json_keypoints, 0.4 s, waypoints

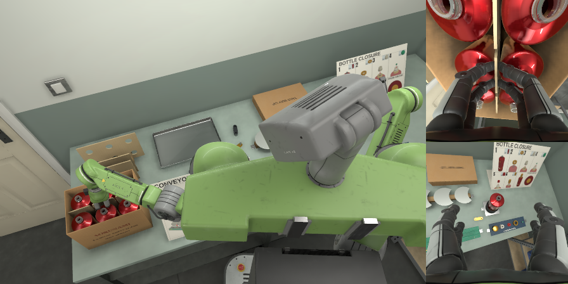R 553 -375 427, 64 -14 -75, 13 -95 29, 126, tips 18 -74 147, 18 74 147, -18 74 147, -18 -74 147. L 228 709 195, 0 19 -98, -93 -35 -7, 0, tips 18 6 147, 18 -8 147, -18 -8 147, -18 7 146. Base. Camera -240 165 1297, 57 8 -82, 5 -100 -6
{"right": {"points": [476.2, -358.7, 517.4, 544.0, -306.1, 406.1, 562.9, -444.8, 448.1], "thumb": [18.4, -73.8, 146.7], "index": [18.4, 73.7, 146.7], "middle": [-18.4, 73.7, 146.7], "ring": [-18.4, -73.7, 146.7]}, "left": {"points": [228.4, 686.0, 312.6, 218.8, 705.6, 194.2, 237.5, 712.7, 195.5], "thumb": [18.1, 5.9, 147.0], "index": [18.4, -8.3, 146.6], "middle": [-18.4, -7.8, 146.6], "ring": [-18.4, 6.7, 146.0]}, "base": [0.0, 0.0, 0.000]}

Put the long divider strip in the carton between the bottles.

{"right": {"points": [476.2, -358.4, 517.6, 544.0, -305.8, 406.3, 562.9, -444.5, 448.2], "index": [18.4, 73.6, 146.7], "middle": [-18.4, 73.6, 146.7]}, "left": {"points": [228.2, 686.6, 317.5, 217.9, 707.4, 199.3, 237.5, 714.8, 200.8], "thumb": [18.2, 7.0, 147.1], "index": [18.4, -9.4, 146.7], "middle": [-18.4, -8.8, 146.7], "ring": [-18.4, 7.9, 146.0]}, "base": [0.0, -0.1, 0.000]}
